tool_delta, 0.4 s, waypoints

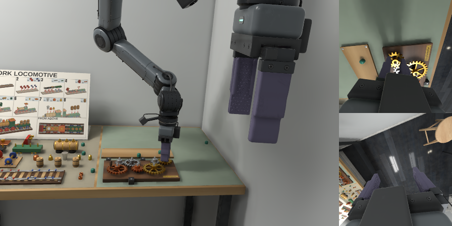R 103 100 356, 0 100 0, 2 0 -100, 94. L 19 468 1052, 0 100 0, -12 0 -99, 27. Base. Camera 514, 2 28 96, 100 -7 0

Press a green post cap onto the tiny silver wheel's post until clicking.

R500500500 L496488475 B500500500
